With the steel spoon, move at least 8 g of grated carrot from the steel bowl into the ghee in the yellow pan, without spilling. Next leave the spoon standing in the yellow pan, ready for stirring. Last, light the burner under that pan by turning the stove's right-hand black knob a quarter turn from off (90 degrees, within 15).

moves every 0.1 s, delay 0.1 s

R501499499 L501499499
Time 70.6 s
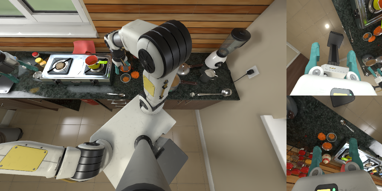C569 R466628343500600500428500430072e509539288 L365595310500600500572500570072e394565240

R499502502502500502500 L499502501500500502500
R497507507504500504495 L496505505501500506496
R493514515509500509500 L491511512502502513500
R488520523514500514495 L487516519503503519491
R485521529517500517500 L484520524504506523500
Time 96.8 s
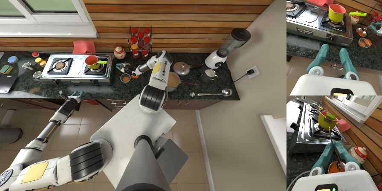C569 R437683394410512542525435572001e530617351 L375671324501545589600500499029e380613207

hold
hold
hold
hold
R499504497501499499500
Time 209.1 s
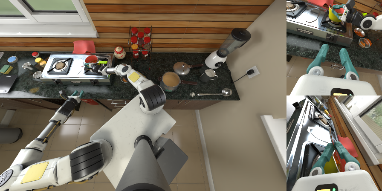C569 R367679392410514541509413549001e476634339 L376671323501545589600500499029e381613207

hold
R503498498
hold
hold
hold
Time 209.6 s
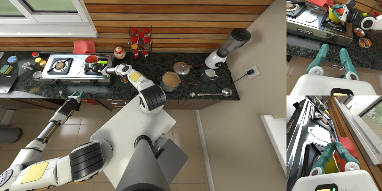C569 R368679392410514541509413549001e476634339 L376671323501545589600500499029e381613207

hold
hold
hold
hold
hold
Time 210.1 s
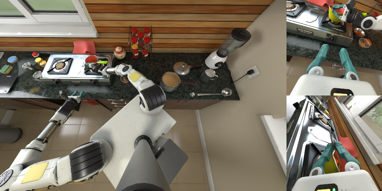C569 R368679392410514541509413549001e477634339 L376671323501545589600500499029e381613207

hold
hold
hold
hold
hold
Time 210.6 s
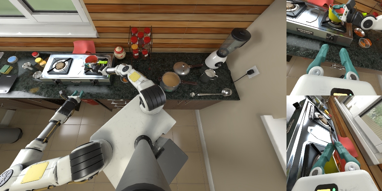C569 R368679392410514541509413549001e477634339 L376671323501545589600500499029e381613207

hold
hold
hold
hold
hold
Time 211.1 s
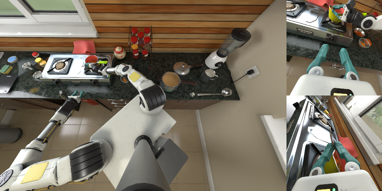C569 R368679392410514541509413549001e476634339 L376671323501545589600500499029e381613207

hold
hold
hold
hold
hold
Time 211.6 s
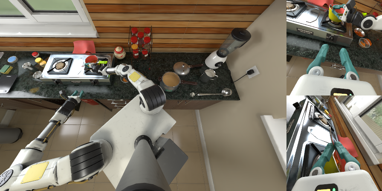C569 R368679392410514541509413549001e477634339 L376671323501545589600500499029e381613207

hold
hold
hold
hold
hold
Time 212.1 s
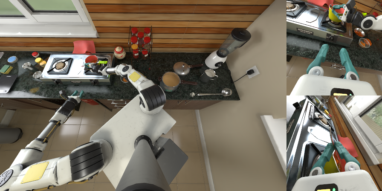C569 R368679392410514541509413549001e477634339 L376671323501545589600500499029e381613207

hold
hold
hold
hold
hold
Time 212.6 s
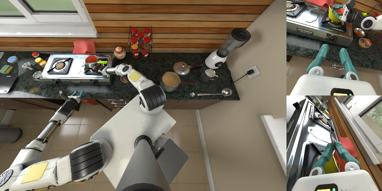C569 R368679392410514541509413549001e477634339 L376671323501545589600500499029e381613207

hold
hold
hold
hold
hold
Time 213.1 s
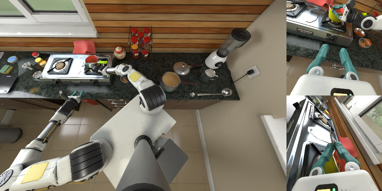C569 R368679392410514541509413549001e477634339 L376671323501545589600500499029e381613207

hold
hold
hold
hold
hold
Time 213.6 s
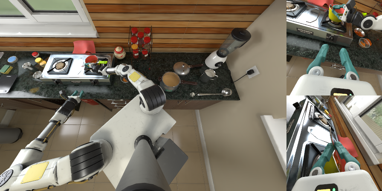C569 R368679392410514541509413549001e477634339 L376671323501545589600500499029e381613207

hold
hold
hold
hold
hold
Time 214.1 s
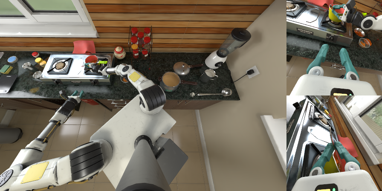C569 R368679392410514541509413549001e477634339 L376671323501545589600500499029e381613207

hold
hold
hold
hold
hold
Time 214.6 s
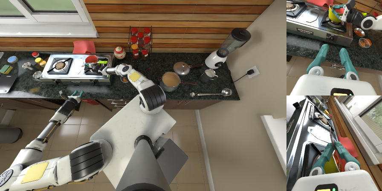C569 R368679392410514541509413549001e477634339 L376671323501545589600500499029e381613207

hold
hold
hold
R501498499500500500516
hold
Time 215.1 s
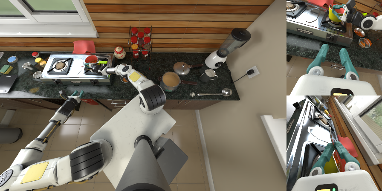C569 R368679392410514541509413549001e476634339 L376671323501545589600500499029e381613207

R502498499
hold
hold
hold
hold
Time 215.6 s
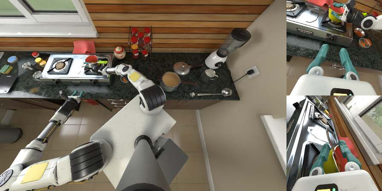C569 R368678392410514541509413549022e476634339 L376671323501545589600500499029e381613207

hold
hold
hold
hold
hold
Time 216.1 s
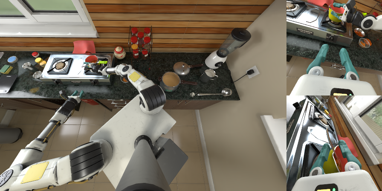C569 R368678392410514541509413549022e476634339 L376671323501545589600500499029e381613207

hold
R503498498
R506498497
R511497495e516505507
R516496493
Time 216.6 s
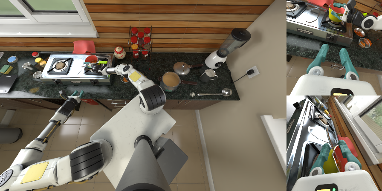C569 R369678392410514541509413549022e480635341 L376671323501545589600500499029e381613207

R521495491
R525494489
R530492487
R534490487500500501503
R539487488 L501501501
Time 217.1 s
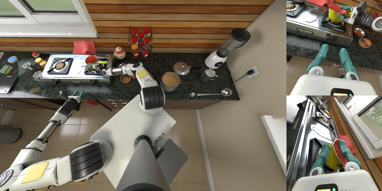C569 R381676387410514542509413549022e499635348 L376672323501545589600500499029e381613207

R544486489500499500504 L501504504
R547484489 L501510509
R549483489 L502515513
R549483490 L501520517
R549483490500500501504 L500525521
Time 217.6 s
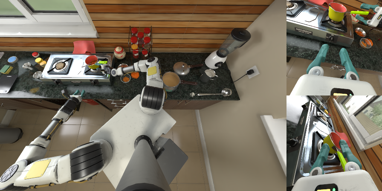C569 R404669381410514541509413549026e524626350 L375677328501545589600500499029e380619213

R544485490 L501528524
R539486492 L501530525
R529490494 L501529525
R520493495501499500500 L500529525
R511496497 L500530525
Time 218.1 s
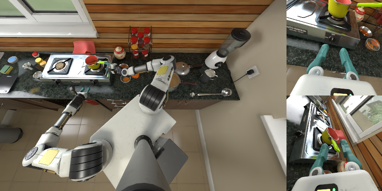C569 R423662377410514542510413549030e541621345 L375692341501545589600500499029e382632228

R505498498 L500529524
L501526522
L501523519
L501517514
L500511508500500500500
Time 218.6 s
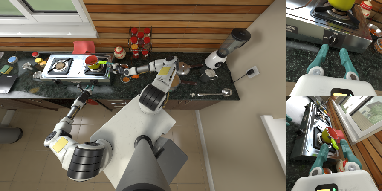C569 R425662376410514541509413549030e542621344 L375706353501545589600500499029e390641243

L500505503
L500501501
hold
hold
hold
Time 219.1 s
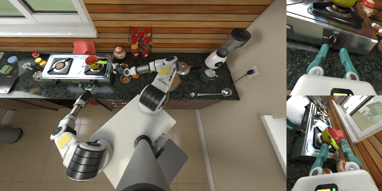C569 R425662376410513541509413549030e542621345 L375708355501545589600500498029e391641245

hold
R500499499
R499499499 L500498498
hold
L499499499
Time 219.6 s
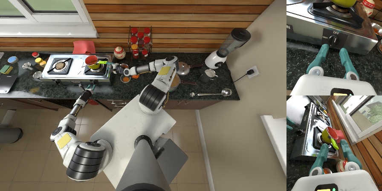C569 R425662376410513541509413549030e542621345 L375708355501545589600500499029e391641245

hold
hold
hold
hold
Le498495503
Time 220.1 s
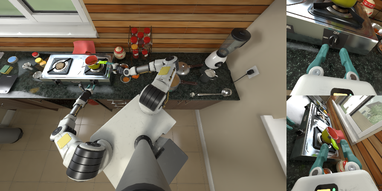C569 R425662377410513541509413549030e542621345 L375708355501545589600500499029e391641245

hold
Le498494505
L501500501
L500501503
L501503508
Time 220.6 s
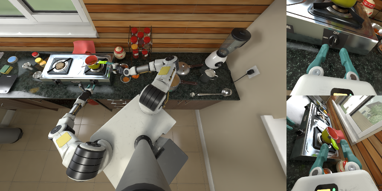C569 R425661377410513541509413549030e542621345 L375708356501545589600500499029e390639247

L500506512
L501507514e515500527
L501507513e516500527
L500504511e515501521
L500502507500499501471e512502514
